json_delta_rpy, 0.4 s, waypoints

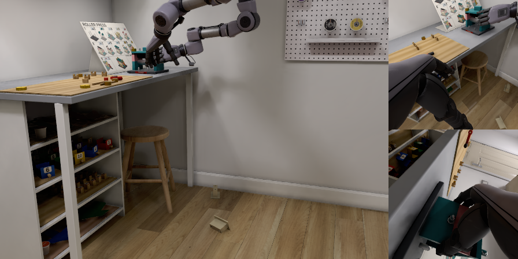R 471 -192 860, 93 -9 -35, 11 99 5, 63, tips 16 0 125, 24 84 125, 5 73 124, -13 76 121, -38 95 107. L 159 200 890, -11 -40 -91, -98 21 3, 96, tips 15 12 123, 26 -105 124, 5 -106 125, -16 -106 122, -40 -102 103. Base. Camera -693 1508 998, 47 -85 -24, -88 -48 -1

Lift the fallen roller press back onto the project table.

{"right": {"position": {"x": 1.5, "y": -2.3, "z": -2.4}, "rotation": {"roll": -0.8, "pitch": 0.4, "yaw": 0.0}, "grip": 0.68, "thumb": {"thumb_x": -0.1, "thumb_y": -1.0, "thumb_z": 0.0}, "index": {"index_x": 0.0, "index_y": 1.1, "index_z": 0.0}, "middle": {"middle_x": 0.0, "middle_y": 1.1, "middle_z": 0.0}, "ring": {"ring_x": -0.1, "ring_y": 1.9, "ring_z": 0.4}, "little": {"little_x": -0.1, "little_y": 1.4, "little_z": -0.7}}, "left": {"position": {"x": 1.1, "y": -0.2, "z": 0.2}}, "base": {"forward": 0.1, "left": 0.0, "turn_left": 0.0}}
